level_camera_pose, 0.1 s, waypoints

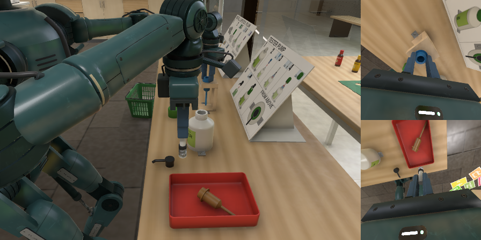R 6 272 432, 0 100 1, 3 1 -100, 11. L 108 359 957, -1 100 0, 67 1 -75, 26. Base. Camera 1317, 0 50 87, 100 0 0
R501568358500600501503501400011 L527590489499600500567501425026 B500500500

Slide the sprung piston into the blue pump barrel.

R501568358500600500503500400000 L527587489499600499567500425016
